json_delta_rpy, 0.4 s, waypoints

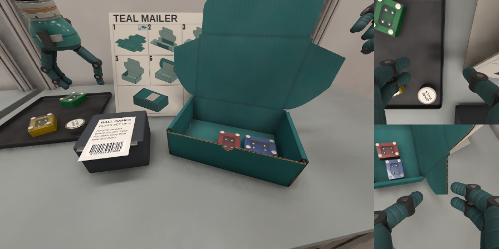R 518 -177 236, 36 39 -85, 93 -20 31, 37, tips 0 -28 145, 12 27 146, -12 27 146. L 495 416 112, 19 7 -98, 40 -92 1, 72, tips 0 45 146, 12 -44 147, -12 -44 147. Base. Head 16 37. Camera 192 24 257, 77 22 -60, 27 -96 0

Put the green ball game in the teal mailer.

{"right": {"position": {"x": 0.3, "y": 0.2, "z": 0.0}, "thumb": {"thumb_x": 0.0, "thumb_y": -0.3, "thumb_z": -0.1}, "index": {"index_x": 0.0, "index_y": 0.9, "index_z": 0.0}, "middle": {"middle_x": 0.0, "middle_y": -0.1, "middle_z": 0.0}}, "left": {"position": {"x": 34.1, "y": 113.5, "z": -18.6}, "rotation": {"roll": 0.1, "pitch": 0.1, "yaw": -16.6}, "thumb": {"thumb_x": 0.0, "thumb_y": 0.2, "thumb_z": 0.0}, "index": {"index_x": 0.0, "index_y": -0.3, "index_z": 0.0}, "middle": {"middle_x": 0.0, "middle_y": 0.2, "middle_z": -0.1}}, "base": {"forward": 0.0, "left": -0.1, "turn_left": 0.0}, "head": {"pan": -0.1, "tilt": 0.0}}
